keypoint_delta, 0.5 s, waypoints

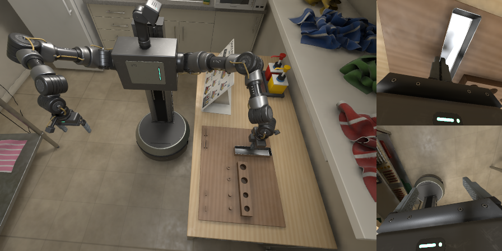R -541 794 484, 0 100 0, -100 0 3, 110. L 376 908 457, 1 100 0, -5 0 -100, 3. Base. Camera 949, 2 84 55, 100 -2 0

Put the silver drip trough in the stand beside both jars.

R500500500 L501474509499500505499500496 B500500500
